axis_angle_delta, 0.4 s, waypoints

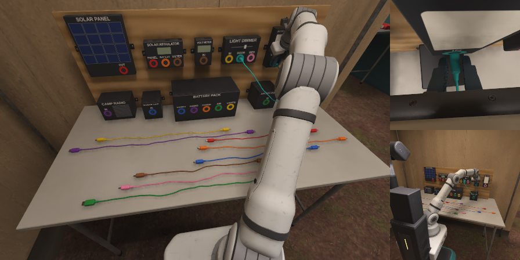R 728 -350 232, 50 -15 -86, 0 -98 17, 21. Base. Head -8 44. Camera 5 138 550, 71 -10 -70, -14 -99 0

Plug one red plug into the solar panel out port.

position: -0.7 0.2 0.6; gripper: 2.8
base: 0.0 0.0 0.0
